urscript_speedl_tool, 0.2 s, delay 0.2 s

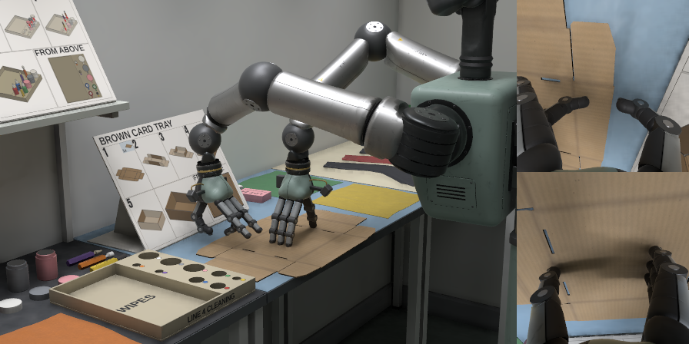R 87 628 1876, -1 100 0, -56 0 -83, 126, tips 0 -76 145, 23 74 147, 0 74 147, -23 74 146. L -102 625 1839, 12 99 -9, -82 15 55, 36, tips 0 28 129, 23 -101 130, 0 -26 130, -23 -101 130. Base. Camera 646, 0 25 97, 100 1 0

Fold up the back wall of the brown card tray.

speedl(in_tool([0.000, 0.000, 0.000, 0.00, 0.00, 0.00]), a=5) # right
rq_move(0) # right
set_thumb([0.000, 0.000, 0.000]) # right
set_index([0.000, 0.000, 0.000]) # right
set_middle([0.000, 0.000, 0.000]) # right
set_ring([0.000, 0.000, 0.000]) # right
speedl(in_tool([0.000, 0.000, 0.000, 0.00, 0.00, 0.00]), a=5) # left
rq_move(181) # left
set_thumb([0.000, 0.000, 0.000]) # left
set_index([0.000, 0.000, 0.000]) # left
set_middle([0.000, 0.000, 0.000]) # left
set_ring([0.000, 0.000, 0.000]) # left
set_base([0.000, 0.000, 0.00])
